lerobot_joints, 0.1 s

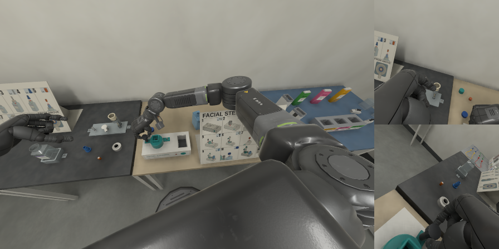R joints 73 21 -96 83 97 -41 -34, 444 49 129, -1 4 -100, 6 100 4, 12, tips 15 28 124, 15 65 126, 7 45 62, -10 43 56, -22 42 51. L joints 10 84 -5 133 71 -44 81, 405 238 369, 18 -69 -70, -97 -25 0, 54, tips 16 0 125, 15 -93 126, 6 -44 74, -10 -40 66, -22 -39 59. Torso joints 368. Base. Head -23 54. Camera 60 -26 690, 53 -23 -81, -39 -92 0
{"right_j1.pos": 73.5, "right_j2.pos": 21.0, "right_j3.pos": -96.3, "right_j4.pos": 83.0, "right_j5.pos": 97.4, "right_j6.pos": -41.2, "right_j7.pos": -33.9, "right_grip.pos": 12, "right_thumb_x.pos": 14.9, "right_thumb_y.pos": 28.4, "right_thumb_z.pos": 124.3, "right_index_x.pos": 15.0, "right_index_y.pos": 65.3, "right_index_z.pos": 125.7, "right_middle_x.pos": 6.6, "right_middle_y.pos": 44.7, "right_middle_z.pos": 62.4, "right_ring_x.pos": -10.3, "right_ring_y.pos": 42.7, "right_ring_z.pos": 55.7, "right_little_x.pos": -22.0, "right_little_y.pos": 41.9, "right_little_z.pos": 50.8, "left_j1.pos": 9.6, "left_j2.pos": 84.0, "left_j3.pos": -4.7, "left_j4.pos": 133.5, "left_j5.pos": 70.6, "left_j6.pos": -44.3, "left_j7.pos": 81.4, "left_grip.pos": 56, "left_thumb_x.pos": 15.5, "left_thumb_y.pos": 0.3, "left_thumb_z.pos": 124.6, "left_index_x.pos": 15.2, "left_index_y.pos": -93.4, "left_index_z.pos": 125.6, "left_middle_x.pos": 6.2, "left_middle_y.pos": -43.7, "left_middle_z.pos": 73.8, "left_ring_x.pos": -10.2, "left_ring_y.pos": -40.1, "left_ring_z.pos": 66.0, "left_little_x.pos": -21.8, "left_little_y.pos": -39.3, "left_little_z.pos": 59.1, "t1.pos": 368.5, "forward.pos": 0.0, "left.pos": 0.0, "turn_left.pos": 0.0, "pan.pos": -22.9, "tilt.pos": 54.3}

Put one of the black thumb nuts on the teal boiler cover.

{"right_j1.pos": 73.4, "right_j2.pos": 21.0, "right_j3.pos": -96.3, "right_j4.pos": 83.0, "right_j5.pos": 97.4, "right_j6.pos": -41.2, "right_j7.pos": -34.0, "right_grip.pos": 0, "right_thumb_x.pos": 14.9, "right_thumb_y.pos": 39.3, "right_thumb_z.pos": 121.3, "right_index_x.pos": 17.0, "right_index_y.pos": 52.3, "right_index_z.pos": 121.7, "right_middle_x.pos": 6.6, "right_middle_y.pos": 44.7, "right_middle_z.pos": 62.4, "right_ring_x.pos": -10.4, "right_ring_y.pos": 43.0, "right_ring_z.pos": 55.3, "right_little_x.pos": -21.3, "right_little_y.pos": 41.0, "right_little_z.pos": 51.4, "left_j1.pos": 9.7, "left_j2.pos": 83.9, "left_j3.pos": -4.7, "left_j4.pos": 133.5, "left_j5.pos": 70.6, "left_j6.pos": -44.3, "left_j7.pos": 81.4, "left_grip.pos": 56, "left_thumb_x.pos": 15.5, "left_thumb_y.pos": 0.5, "left_thumb_z.pos": 124.6, "left_index_x.pos": 15.2, "left_index_y.pos": -93.2, "left_index_z.pos": 125.6, "left_middle_x.pos": 6.2, "left_middle_y.pos": -43.7, "left_middle_z.pos": 74.0, "left_ring_x.pos": -10.2, "left_ring_y.pos": -40.1, "left_ring_z.pos": 65.5, "left_little_x.pos": -21.6, "left_little_y.pos": -39.3, "left_little_z.pos": 59.1, "t1.pos": 368.5, "forward.pos": 0.1, "left.pos": -0.2, "turn_left.pos": 0.0, "pan.pos": -22.9, "tilt.pos": 54.2}
